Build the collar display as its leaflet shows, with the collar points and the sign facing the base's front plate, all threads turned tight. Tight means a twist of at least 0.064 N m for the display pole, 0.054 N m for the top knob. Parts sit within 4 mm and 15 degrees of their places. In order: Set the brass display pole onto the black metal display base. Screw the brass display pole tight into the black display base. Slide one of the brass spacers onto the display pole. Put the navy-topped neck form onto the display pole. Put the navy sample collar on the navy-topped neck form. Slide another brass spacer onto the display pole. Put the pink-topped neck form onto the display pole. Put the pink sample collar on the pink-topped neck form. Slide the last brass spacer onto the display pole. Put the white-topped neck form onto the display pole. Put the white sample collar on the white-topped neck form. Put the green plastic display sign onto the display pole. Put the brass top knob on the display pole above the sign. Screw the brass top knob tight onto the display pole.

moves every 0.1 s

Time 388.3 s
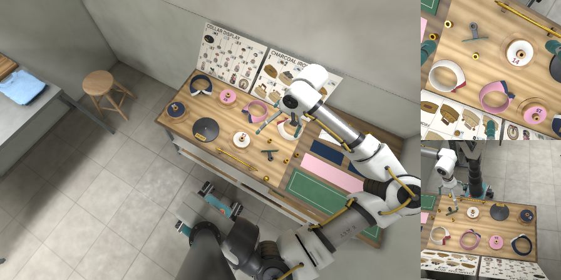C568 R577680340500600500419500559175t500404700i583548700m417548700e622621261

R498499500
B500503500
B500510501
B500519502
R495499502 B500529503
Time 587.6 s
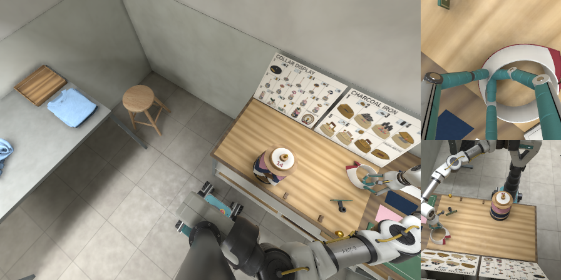C568 R711746280500600500537501593001t500490699i505504699m497503700e639655227

R498495499
R498485499m517489491
R496471499500499500500
R489457500500496500500
R480449503500491500500
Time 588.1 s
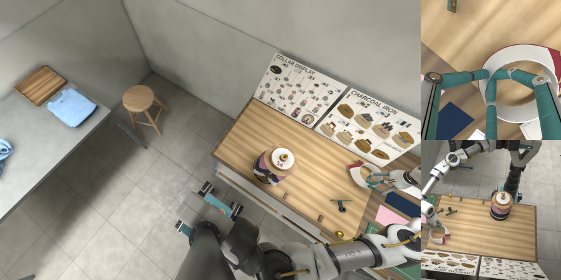C568 R710739280500600500536500593001t500490699i505503699m497503700e639651225

R467447506500483500500
R457448508500477500500
R450449509500473500500e498471472
R448450510500472501500e497474478
R448451511500472501500e496477482
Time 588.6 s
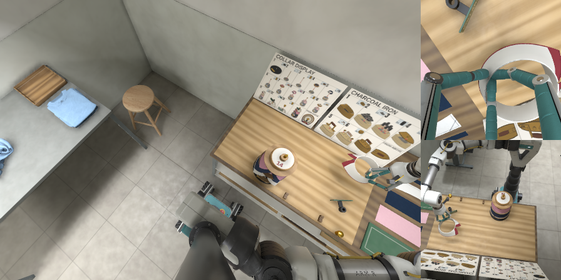C568 R691715284501600500500500600001t500490699i505503699m497503700e639636212

R448451511499472501500
R448451510499472501500
R448451510500472501500
R448451511500472501500
R449451511500471500500
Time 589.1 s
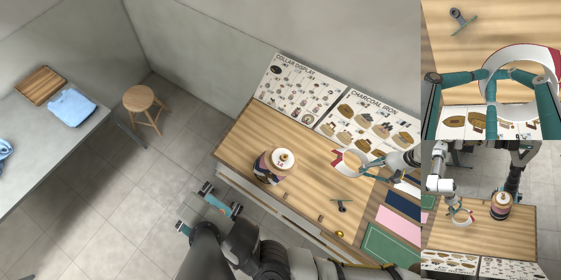C568 R671696289500600500462500593001t500490699i505503699m497503700e637628206

R449451511500471500500
R448451511500472500500e494480502
R448451510500472501500
R448451510499472501500
R446455511499471501500
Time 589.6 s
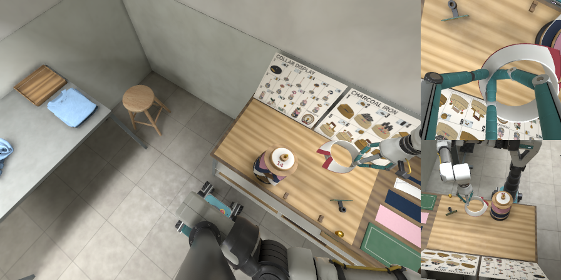C568 R648673294501600500424501565001t500490699i505503699m497503700e634619207

R443460512500470500500
R438469513500470500500
R434478513500470500500
R432489514500470501500e495489517
R431498515500471501500e495491519
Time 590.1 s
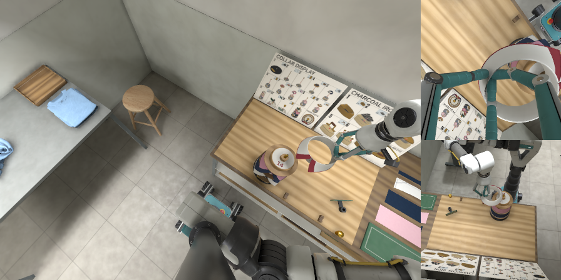C568 R621663300501600500403501525001t500490699i505503699m497503700e632612214

R432505514500472501500e495492521
R435513513500473501500
R450528510500480501500
R468543506500487501500
R485546502
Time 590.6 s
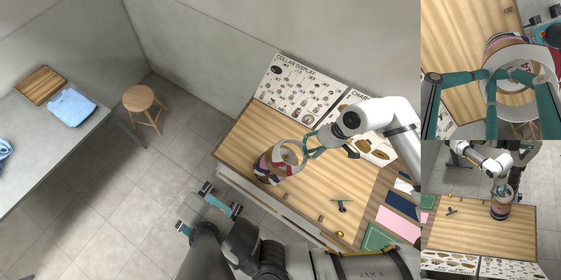C568 R600674305501600500400501493001t500490699i505503699m497503700e632611223

R494538500
R498523499
R498510499500500500500
hold
hold
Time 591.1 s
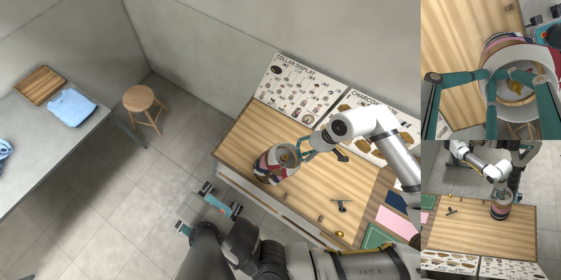C568 R599682305500600500400500492001t500490699i505503699m497503700e633616223

hold
hold
hold
R499499501
hold
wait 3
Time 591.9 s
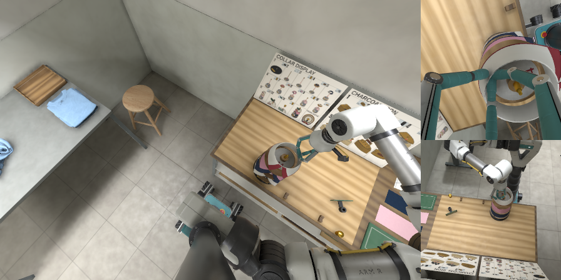C568 R599682305500600500400500492001t500490699i505503699m497503700e633616224

R498506500500501500500
R499512501500502501500
R499517500
R499518500
R498517499
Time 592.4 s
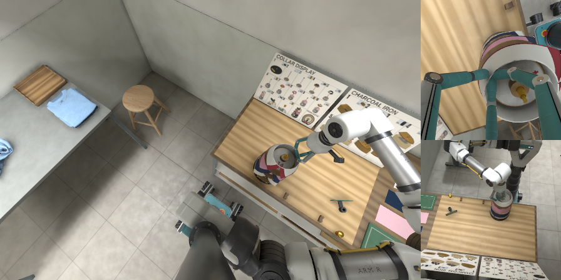C568 R599688305499600500400499494001t500490699i505503699m497503700e634618224

R498516500e502505498
R498511500
hold
hold
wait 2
Rt500507497i492495496m508494495
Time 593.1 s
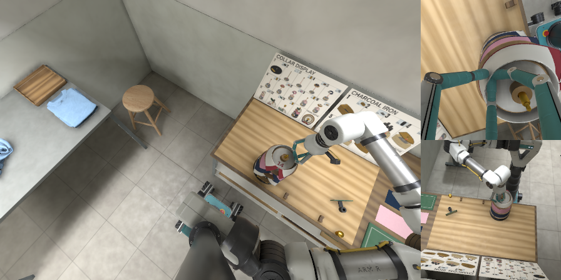C568 R599692305499600500400499494001t500490699i505503699m497503700e634619224

Rt500493499i507504499m492503498
Rt500484500i517510500m481509500
Rt500483501i518510501m479510501
Rm486508501
Rt500497500m495503500
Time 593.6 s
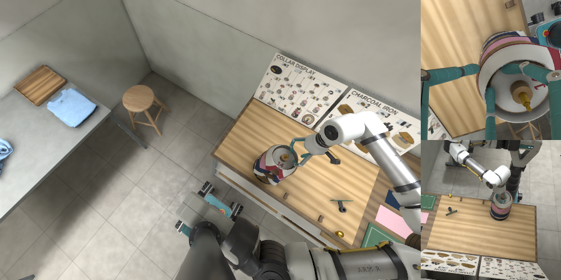C568 R599692305499600500400499494041t500473699i522513699m476513699e634619224

Rm500501500
Rm501500500
hold
R499497500
R499487500
R500476498
R504469491500499499500
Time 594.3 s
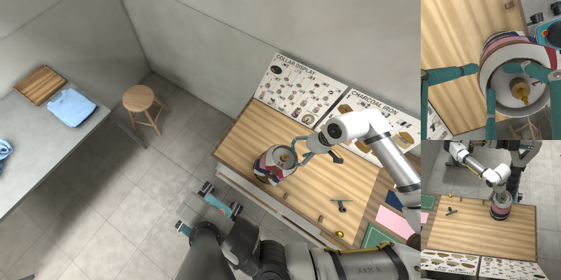C568 R599689305499600500400499494042t500473699i523514699m476514699e634618224

R512470481500498499500
R523480467500496500500
R532492457500494500500
R539506452500493500500e507524443
R543516455500493500500e505527444
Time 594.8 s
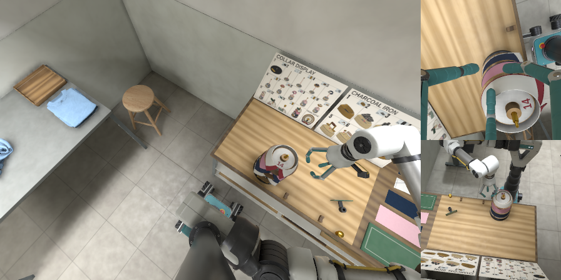C568 R610682291499600500401499488042t500473699i523514699m476514699e636621207

R544526461500493499500
R544533467499493499500
R543538470499493499500
R543539472499493499500
R543539473500493499500
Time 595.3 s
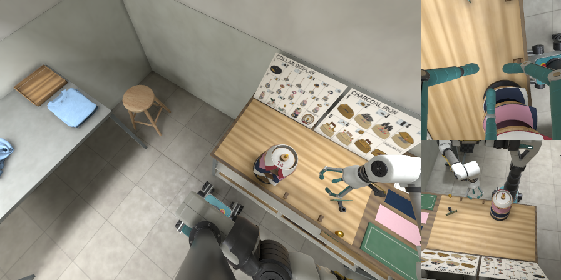C568 R631698276500600500403500476042t500473699i523514699m476514699e636634189

R544539473500493499500
R544540473500493499500
R544540472500493499500
R543539472500493499500
R544539472500493499500
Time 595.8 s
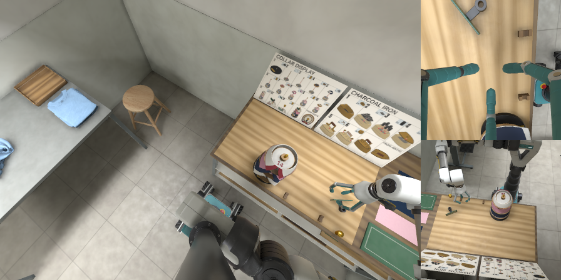C568 R651716264500600500406500466042t500473699i523514699m476514699e633644177

R544539472500493499500
R544539473500493499500
R543538473500494499500
R540536474500494499500
R533530479500495499500
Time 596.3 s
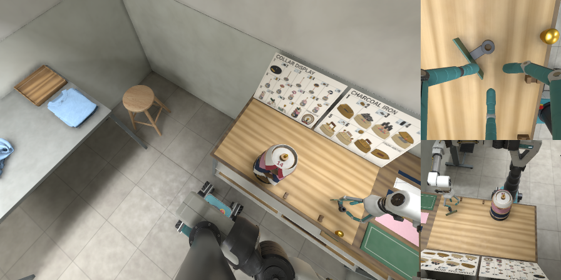C568 R670734252500600500410500457042t500473699i523514699m476514699e631649173

R525522484500496499500
R514512491
hold
hold
hold
hold
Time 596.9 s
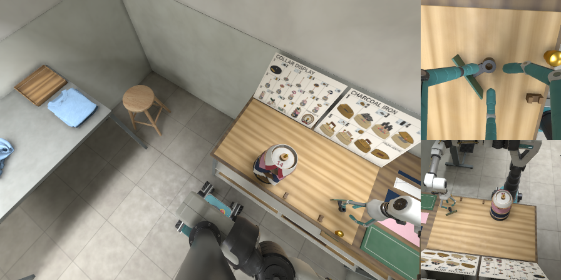C568 R675738249500600500411500455042t500473699i523514699m476514699e631651172

R499509500e502498503
R499519501e504498505
R500525501
R500525501
R499523500
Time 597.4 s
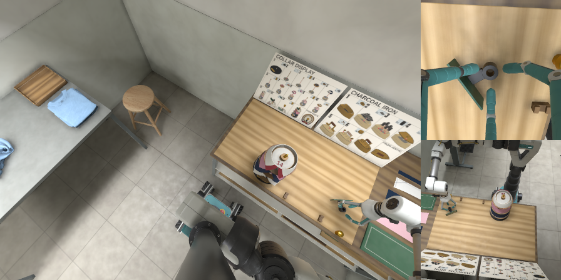C568 R675747249500600500411500455042t500473699i523514699m476514699e632650174

R498520500
R498512500
hold
R498500500
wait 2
Rt500504500i496497500m504498500
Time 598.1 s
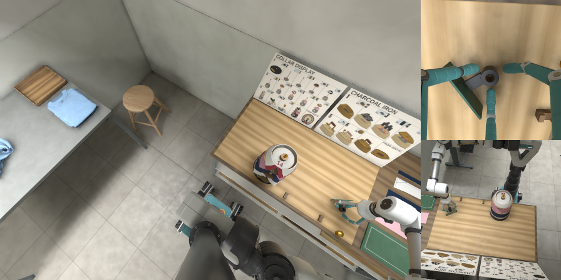C568 R675752250500600500411500455042t500473699i523514699m476514699e632651176

hold
Rt500504500m504498500
Rt500504500i496498500m504497500
Rt500504500i496498500
Rt500504500i496498500m504498500
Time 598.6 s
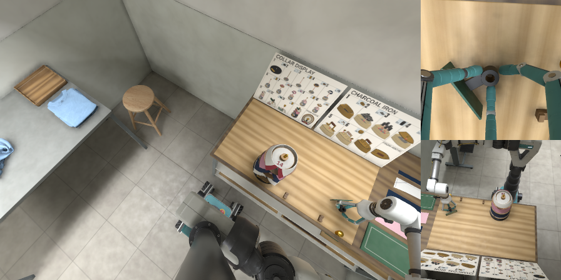C568 R675752249500600500411500455028t500479699i517510699m483510699e632651176

Rt500504500i496498500m504498500
Rt500500501i496498500m504498500
Rt500503499i495497498m504497498
Rt500510496i488493495m512493495
Rt500516494i481489492m519489492
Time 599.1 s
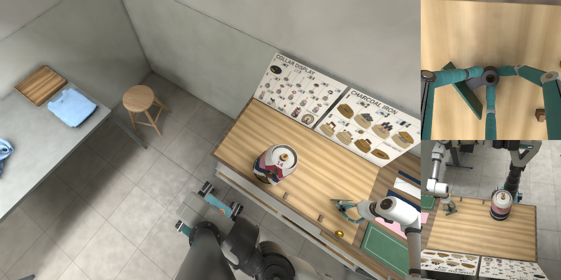C568 R675752250500600500411500455023t500481699i515508699m484509699e632651176

Rt500516494i481489492m520488492
R499492500t500515495
R499480500m520487492
R495466502500497500500
R489455505500492500500
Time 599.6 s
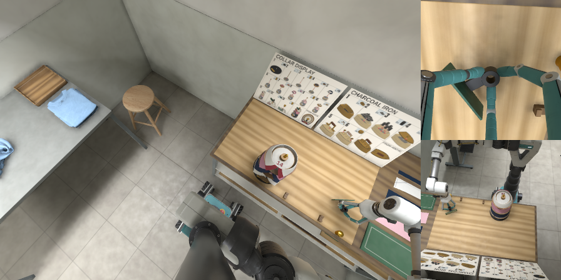C568 R675748250500600500411500454021t500483698i514509699m485509699e632650174

R479451511500484500500
R468452518500475500500
R459454523500468500500
R455455526500465500500
R454456526500464500500
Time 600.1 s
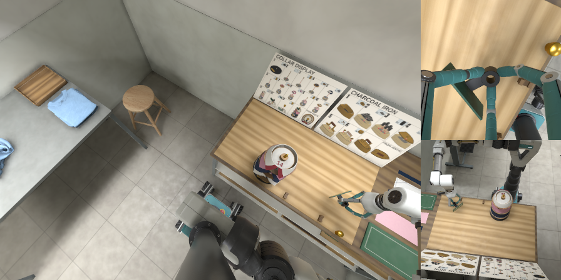C568 R662727257501600501434501425021t500483698i514509699m485509699e631648173

R454456527500464500500e504486514
R454457526499463501500e505483516
R454456526499463501500e506482520
R453457526500464501500e505481521
R454457526500464500500e505481522
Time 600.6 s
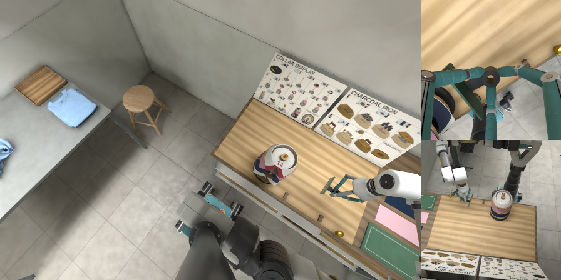C568 R645710268500600500478500402021t500483698i514509699m485509699e634641181

R454457526500464500500
R454457526500464500500
R454456527500464501500
R454456526500464501500t500514496i481489492m520486491
R454456526500464501500
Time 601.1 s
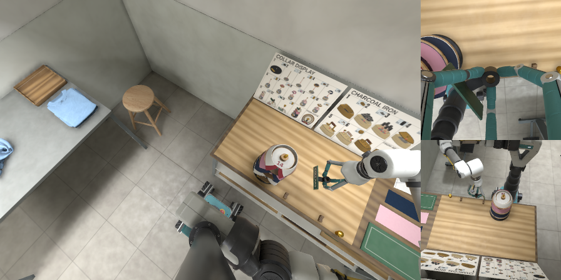C568 R624690281500600500537500407021t500483698i514508699m485509699e636630194

R454457526500464500500e498473534
R454457526500464500500e496472536
R454457526500464500500e494472536
R453460526500464501500e493476538
R453466527500463501500e491478539
